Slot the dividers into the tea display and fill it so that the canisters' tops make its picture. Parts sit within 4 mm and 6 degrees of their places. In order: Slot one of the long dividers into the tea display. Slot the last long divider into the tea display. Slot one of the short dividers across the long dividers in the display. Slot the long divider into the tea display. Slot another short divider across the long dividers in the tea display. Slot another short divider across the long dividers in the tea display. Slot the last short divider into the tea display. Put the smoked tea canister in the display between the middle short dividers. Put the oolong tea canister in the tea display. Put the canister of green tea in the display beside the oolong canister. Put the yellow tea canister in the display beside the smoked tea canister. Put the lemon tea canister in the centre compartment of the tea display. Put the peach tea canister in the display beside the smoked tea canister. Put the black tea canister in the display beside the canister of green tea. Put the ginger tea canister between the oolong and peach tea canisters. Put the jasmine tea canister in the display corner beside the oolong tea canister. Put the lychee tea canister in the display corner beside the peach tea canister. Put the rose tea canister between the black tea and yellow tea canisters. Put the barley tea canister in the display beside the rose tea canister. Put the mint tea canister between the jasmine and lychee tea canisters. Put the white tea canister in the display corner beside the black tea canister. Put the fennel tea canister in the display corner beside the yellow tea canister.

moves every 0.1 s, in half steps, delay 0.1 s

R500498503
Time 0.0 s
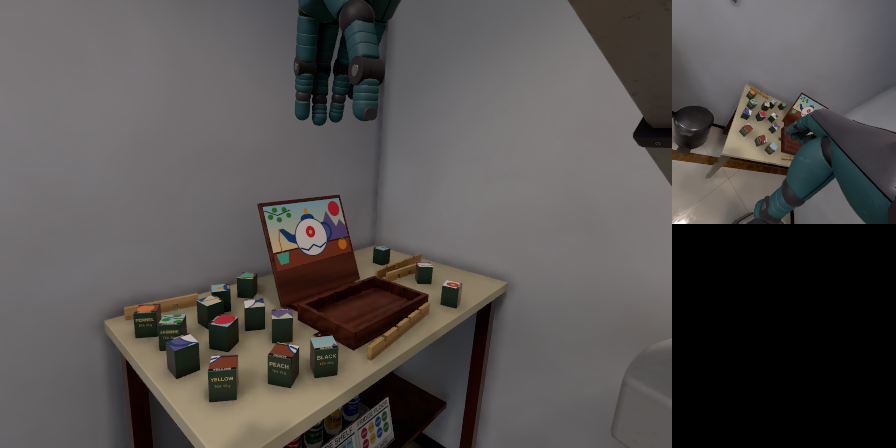C513 R502496324499600501461499592093t515490622i521603619m504605623r487605619l472601598e537459308

hold
Ri501500500r500493502l500498501
Ri502500500m501500500r500464501l501481507
Rm502500500r501442485l504457503
Ri502500500m502500500r503438464l509439482
Rr504459461l509450468
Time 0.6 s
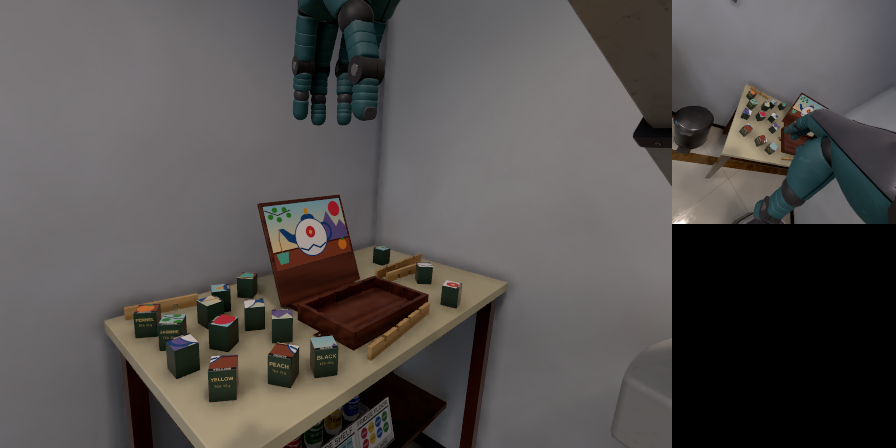C513 R502496324499600501461499592093t515490622i523603619m505605623r487573621l473583605e537459308

Rr503482471l507472470
Rl503492483
hold
R502496504l501500497
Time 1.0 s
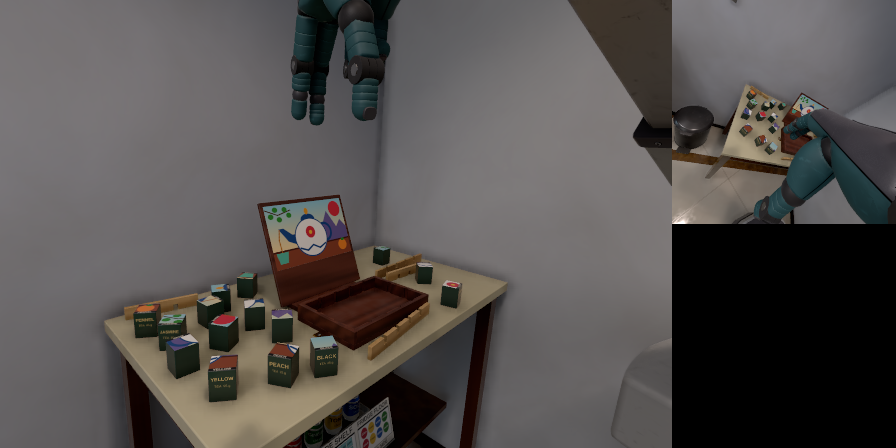C513 R502496324499600501461499592093t515490622i524603619m506605623r491532581l481533574e537459308

R502486504r500500498e500488497
R502474504l501500499e500476497
R500460503e498462496
R500452503e498454496
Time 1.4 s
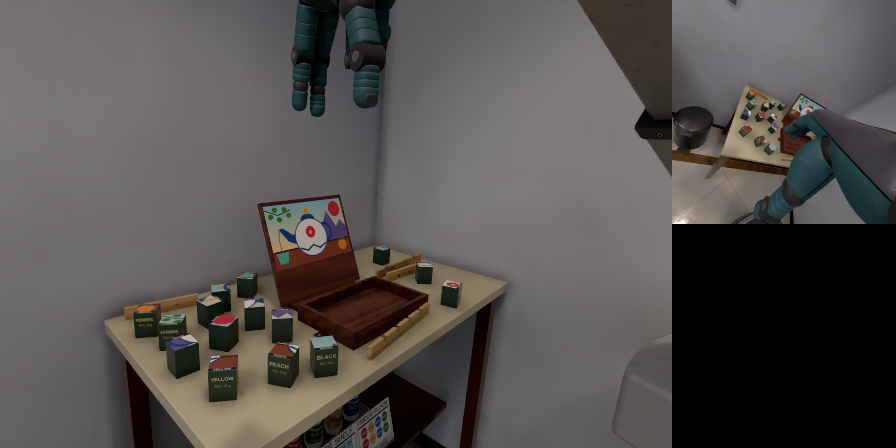C513 R502493324499600501461499592093t515490622i524603619m506605623r491531579l481533571e537456308

R502442504e498444496
R502442504e500444497
R500448503e498450496
R500452503e498454496
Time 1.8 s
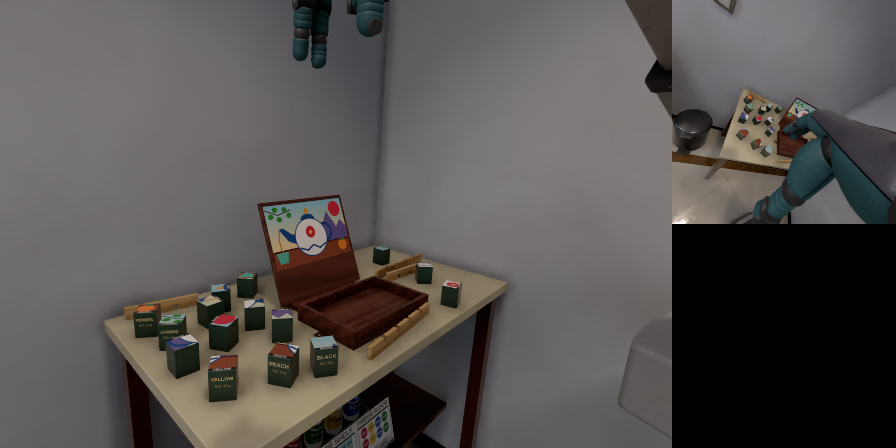C513 R502482324499600501461499592093t515490622i524603619m506605623r491531579l482533571e537445308

R502452504e500454497
R502450504e500452497
R502454504e500456497
R500456503e498458496
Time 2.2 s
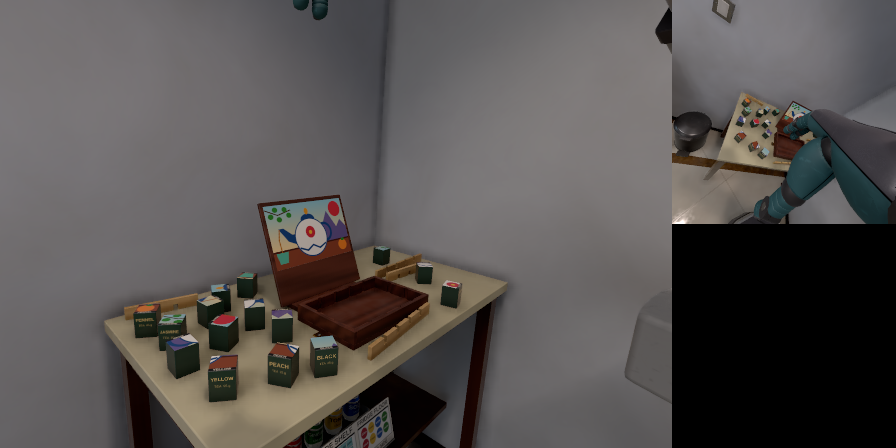C513 R502472324499600501461499592093t515490622i524603619m506605623r491531579l482533571e537435308

R500456503e498458496
R500458503e497460498
R502460504e500462497
R502462504e500464497
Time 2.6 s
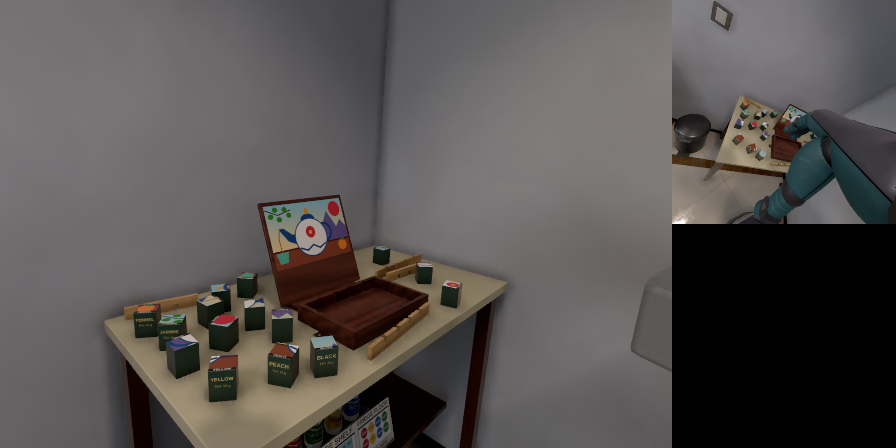C513 R502463324499600501461499592093t515490622i524603619m506605623r491531579l482533571e536426308

R502462504e500464497
R502470504e500470497
R502480504e500480497
hold
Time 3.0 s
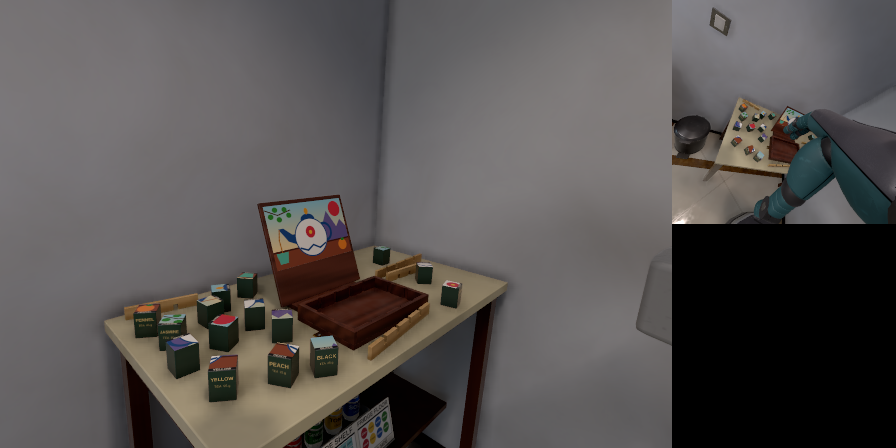C513 R502456324499600501461499592093t515490622i524603619m506605623r491531579l482533571e537419308

hold
hold
hold
hold
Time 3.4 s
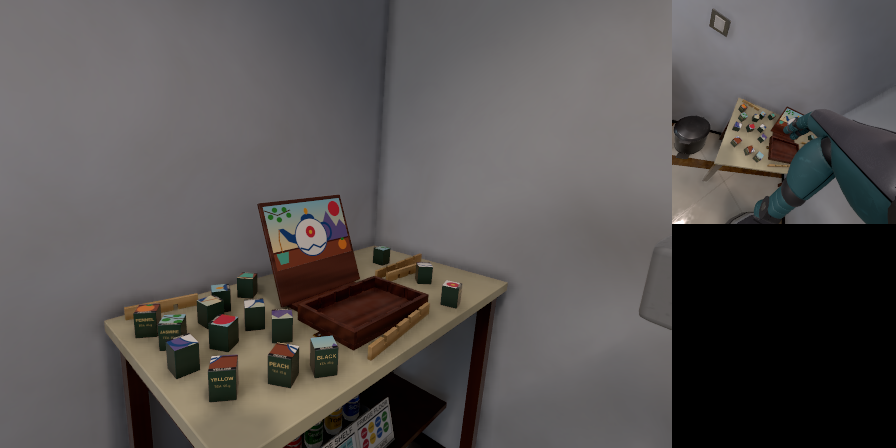C513 R502455324499600501461499592093t515490622i524603619m506605623r491531579l482533571e537418308

R503494510t500503500i500498501m500497500
R506494519t500506500i500495502m500494500
R510508543498498499500t500509500i500492502m500491500
R516528565498496499500t500511500i500490503m500489500
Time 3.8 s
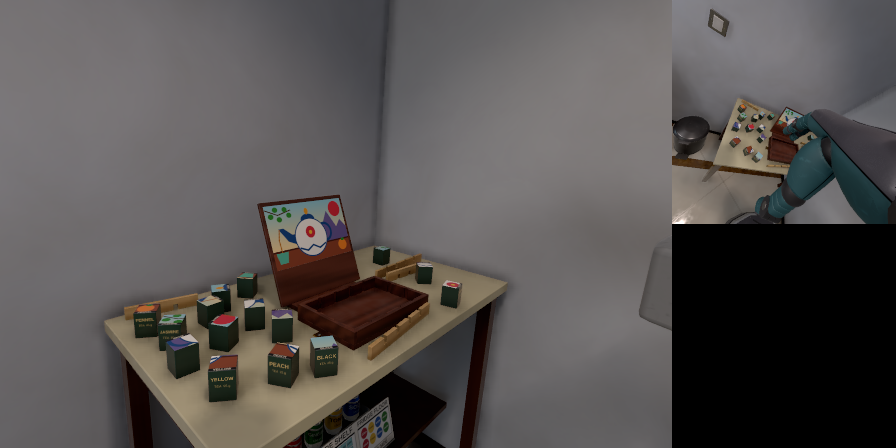C513 R503454326499600501461499592091t515494622i524600620m506601623r491531579l482533571e537418310

R521546586500494500500t500511500i500490502m500489500
R524554598500494500500t500512500i500493502m500489500
R524556601498494499500t500511500i500492501m500489500
R524558601498494499500t500508500i500491500m500488500
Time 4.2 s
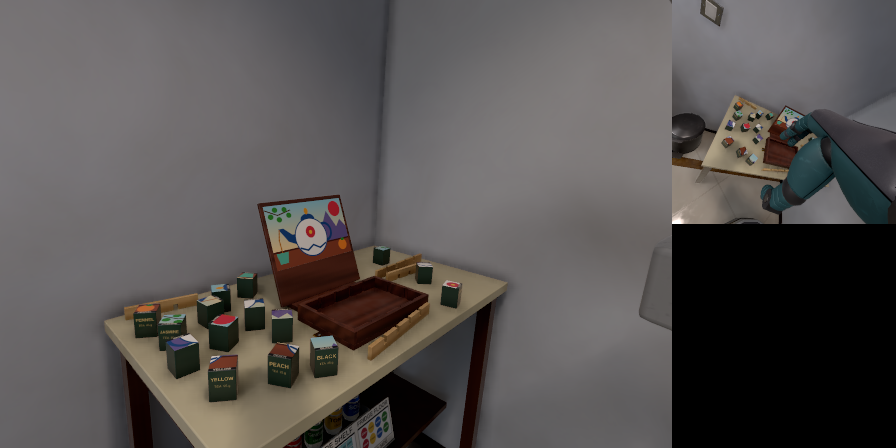C513 R507464344500600500457500590066t515507622i524589623m506588623r491531579l482533571e542426324

R524558601500494500500t500506500i500489500m500488500
R526558602500494500500t500505500i500490500m500489500
R526558602500494500500t500505500i500490500m500495500
R526558599500494500500t500506500i500495500m500496500
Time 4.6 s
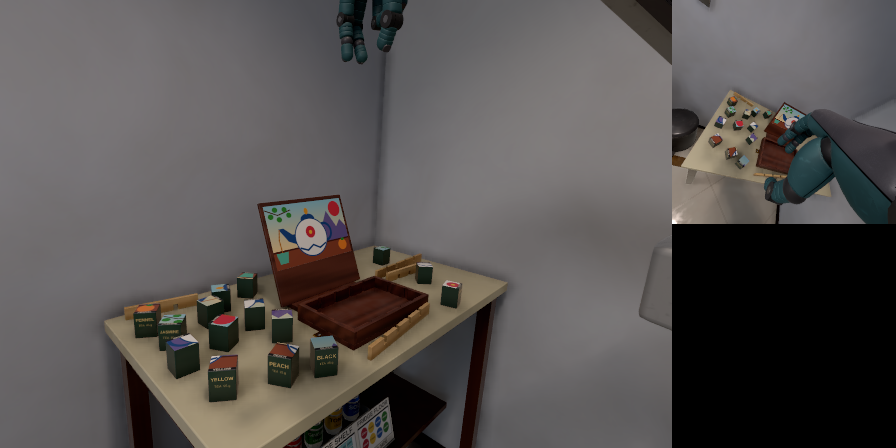C513 R512477364501600499453501588044t515516622i524577623m506574623r491531579l482533571e549437343

R524560598500494500500t500507500i500496500
R524558598500494500500t500501499i499497499m500496499r500500499l501500500
R524558598500494500500t501515496i499489498m500491497r500499496l501499497
R524558601500496500500t500501500i500499500m500501500r500500499l501500500
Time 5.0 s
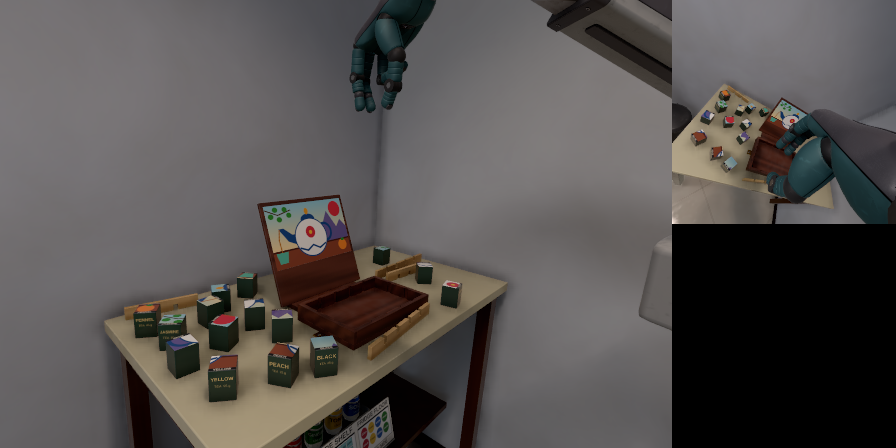C513 R517490384501600498449502586034t515521622i524571623m506570623r491532578l482532571e555449360

R524558598500496500500t500504499i500501500m500499500
R524560598500494500500t499496502i500505501m500505502l500501502
R524560598500494500500
R524560601500494500500l500500501
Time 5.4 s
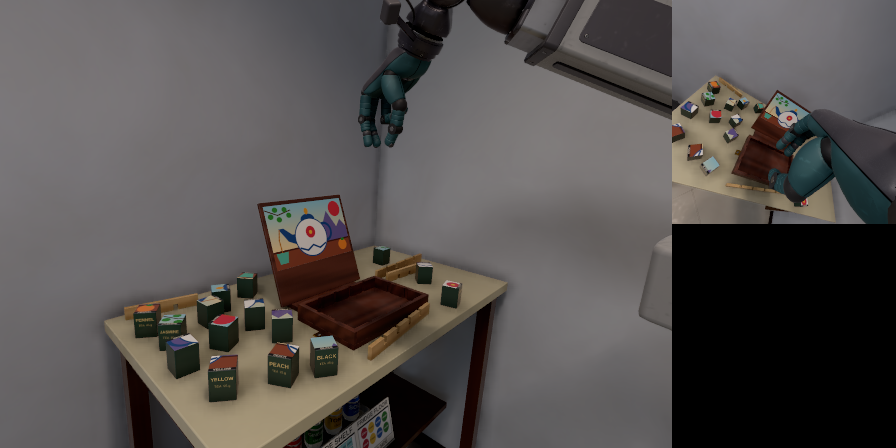C513 R522503405502600498445503584030t515525621i523570623m506570623r491532578l482532570e561459377

R524558601500494500500t500499500
R524560601500494500500
R524560598500494500500
R524560598
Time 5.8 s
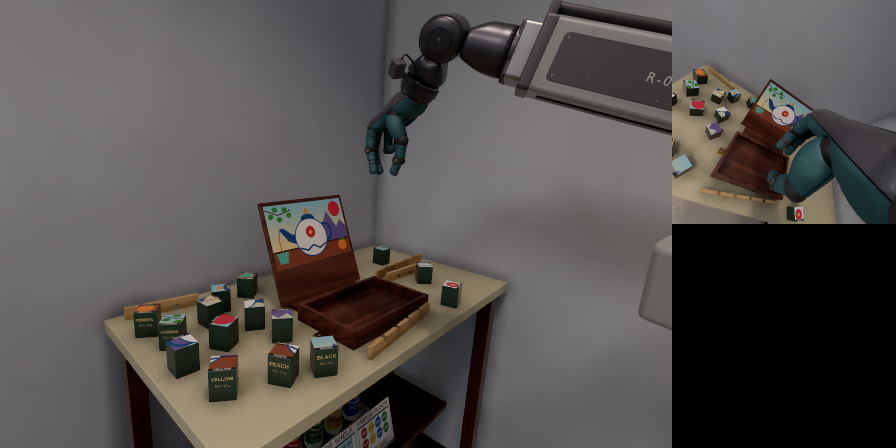C513 R527515425502600497442504581032t515524622i523571623m506571623r491532578l482532571e566469394

R526560599502496501500
R524560598502494501500
R524560598502494501500
R524560598502494501500
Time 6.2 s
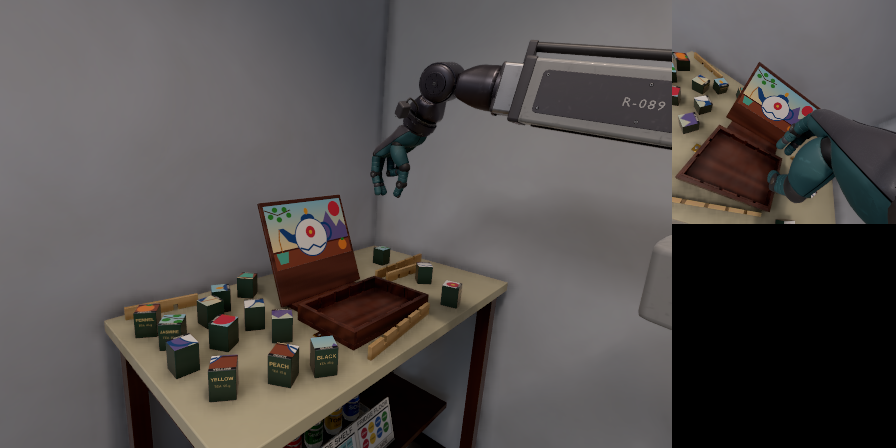C513 R532528445502600497438504579032t515524622i523571623m506571623r491532578l482532571e571480411

R524560598502494501500
R524560598
R526560599501496498500
R526560599503494500500
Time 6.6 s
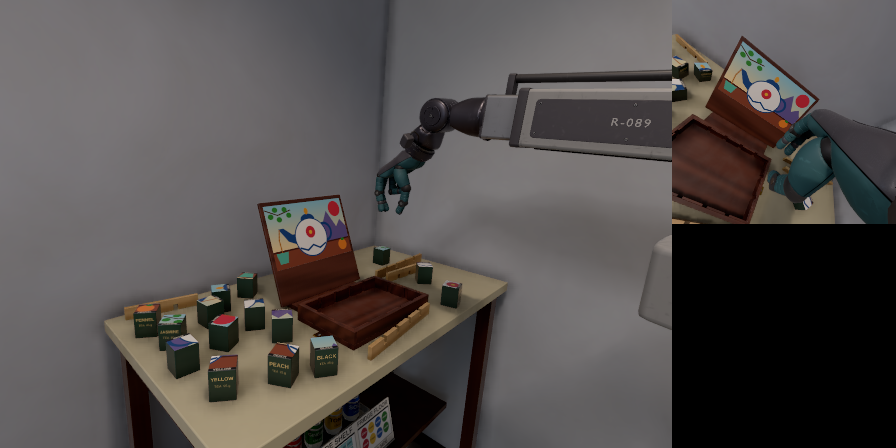C513 R537541465502600497436503577032t515524622i523571623m506571623r491532578l482532571e575490428

R524560598502494501500
R527560598502494501500
R527560598502496501500
R528562599502496501500
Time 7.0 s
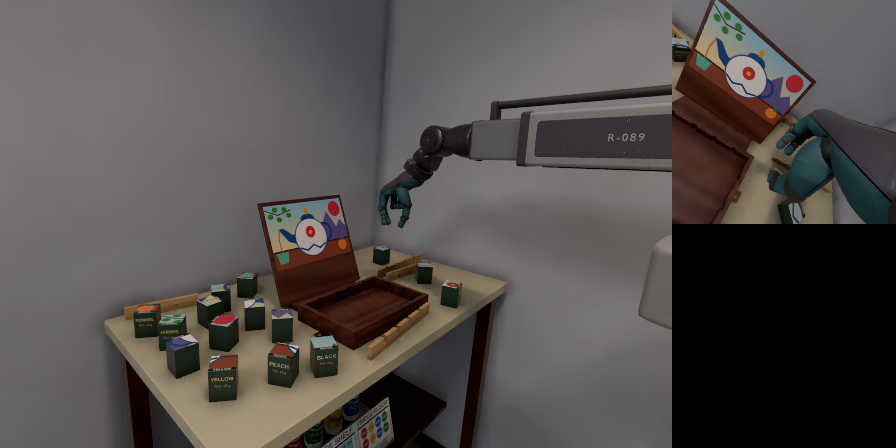C513 R543553485502600498432503573032t515524622i523571623m506571623r491532578l482532571e578500446

R528560596502496501500
R528560596502494501500
R528562596502494501500
R527562598503496502500
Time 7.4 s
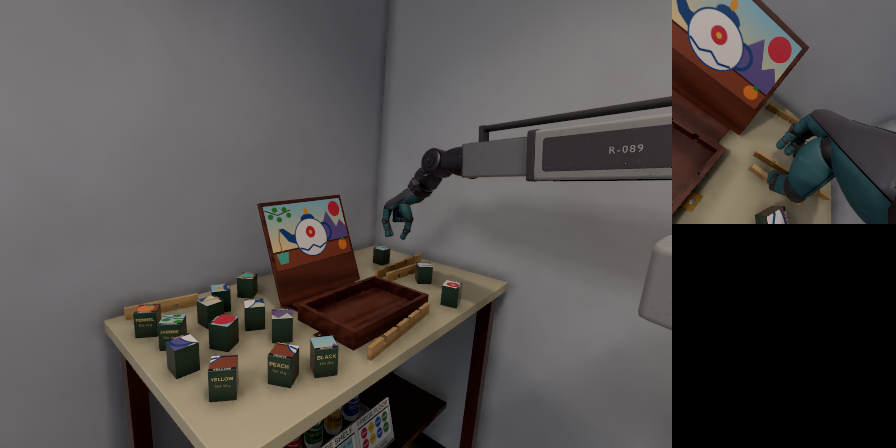C513 R548566505502600499429502571032t515524622i523571623m506571623r491532578l482532571e582511465

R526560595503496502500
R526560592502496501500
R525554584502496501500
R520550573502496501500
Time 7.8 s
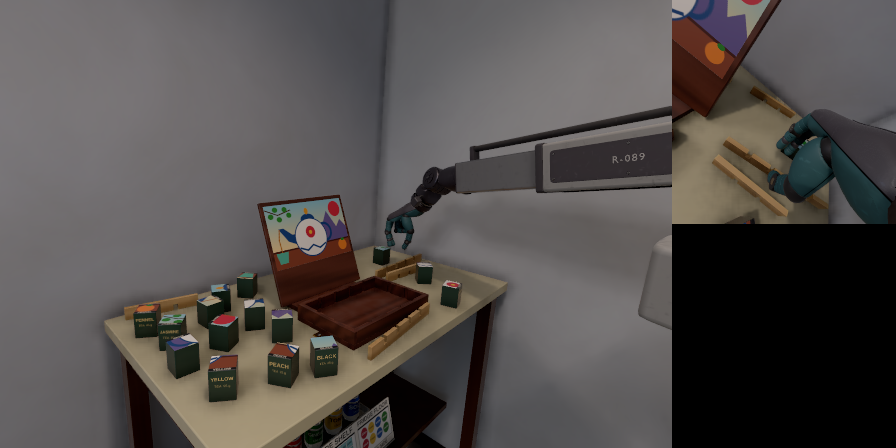C513 R554579525501600499427501569032t515524622i523571623m506571623r491532578l482532571e586523484

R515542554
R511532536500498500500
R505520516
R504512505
